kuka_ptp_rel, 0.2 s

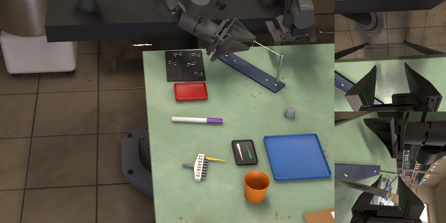R joints 45 33 110 -35 75 90, 408 166 100, 47 83 -30, 22 22 95, 44. L joints 0 10 116 56 91 3, 308 300 31, -4 2 -100, -5 100 3, 75. Camera 1648 -173 1043, -72 6 -69, 8 100 1

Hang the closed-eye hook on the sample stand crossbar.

R: PTP_REL {A1 -1.45, A2 -2.16, A3 3.33, A4 -0.03, A5 -1.07, A6 -0.42}
R: GRIP(43.8)
